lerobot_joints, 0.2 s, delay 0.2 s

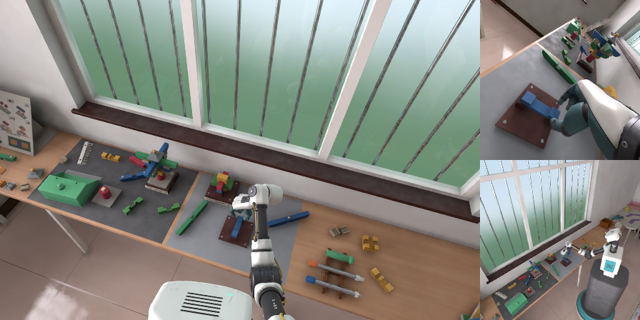R joints 42 -1 71 36 -96 -61, 580 -113 76, -4 4 -100, 33 94 2, 19, tips 15 22 124, 15 70 125, 6 43 74, -10 39 64, -21 39 59. Torso joints 331. Base. Camera -57 -43 1228, 64 -6 -77, -4 -100 4
{"j1.pos": 42.5, "j2.pos": -1.1, "j3.pos": 70.7, "j4.pos": 35.9, "j5.pos": -96.4, "j6.pos": -60.7, "grip.pos": 20, "thumb_x.pos": 15.1, "thumb_y.pos": 22.4, "thumb_z.pos": 124.1, "index_x.pos": 15.3, "index_y.pos": 70.5, "index_z.pos": 124.8, "middle_x.pos": 6.5, "middle_y.pos": 43.1, "middle_z.pos": 73.7, "ring_x.pos": -10.0, "ring_y.pos": 39.4, "ring_z.pos": 64.4, "little_x.pos": -21.3, "little_y.pos": 39.3, "little_z.pos": 58.8, "t1.pos": 331.5, "forward.pos": 0.0, "left.pos": 0.0, "turn_left.pos": 0.0}

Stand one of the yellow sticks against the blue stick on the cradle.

{"j1.pos": 43.3, "j2.pos": -1.0, "j3.pos": 73.0, "j4.pos": 36.2, "j5.pos": -99.0, "j6.pos": -58.8, "grip.pos": 21, "thumb_x.pos": 15.2, "thumb_y.pos": 22.5, "thumb_z.pos": 124.1, "index_x.pos": 15.2, "index_y.pos": 70.2, "index_z.pos": 124.7, "middle_x.pos": 6.4, "middle_y.pos": 43.2, "middle_z.pos": 74.1, "ring_x.pos": -10.0, "ring_y.pos": 39.7, "ring_z.pos": 65.8, "little_x.pos": -20.9, "little_y.pos": 39.5, "little_z.pos": 58.9, "t1.pos": 331.4, "forward.pos": 0.0, "left.pos": -0.1, "turn_left.pos": 0.0}
